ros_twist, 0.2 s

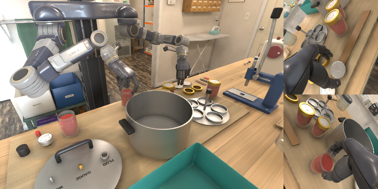R 421 5 122, 0 -1 -100, 85 53 -1, 51, tips 16 12 125, 24 78 125, 6 78 125, -10 41 57, -21 41 52. L 388 381 61, -1 0 -100, -82 57 0, 68, tips 15 -5 125, 24 -88 125, 7 -88 126, -10 -40 66, -22 -39 60. Base. Camera 966 -279 450, -72 48 -50, 55 83 0

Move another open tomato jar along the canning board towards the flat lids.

right_twist: {linear: {x: -0.006, y: 0.094, z: -0.058}, angular: {x: 0.04, y: 0.02, z: -0.10}}
right_gripper: {position: 0.036}
right_thumb: {thumb_x: 0.000, thumb_y: 0.000, thumb_z: 0.000}
right_index: {index_x: 0.000, index_y: 0.000, index_z: 0.000}
right_middle: {middle_x: 0.000, middle_y: 0.000, middle_z: 0.000}
right_ring: {ring_x: 0.000, ring_y: 0.000, ring_z: 0.000}
right_little: {little_x: -0.002, little_y: 0.006, little_z: -0.008}
left_twist: {linear: {x: 0.000, y: 0.002, z: -0.001}, angular: {x: 0.00, y: 0.00, z: 0.00}}
left_gripper: {position: 0.068}
left_thumb: {thumb_x: 0.000, thumb_y: 0.000, thumb_z: 0.000}
left_index: {index_x: 0.000, index_y: 0.000, index_z: 0.000}
left_middle: {middle_x: 0.000, middle_y: 0.000, middle_z: 0.000}
left_ring: {ring_x: 0.000, ring_y: 0.000, ring_z: 0.000}
left_little: {little_x: 0.000, little_y: 0.000, little_z: 0.000}
cmd_vel: {linear: {x: 0.000, y: 0.000}, angular: {z: 0.00}}
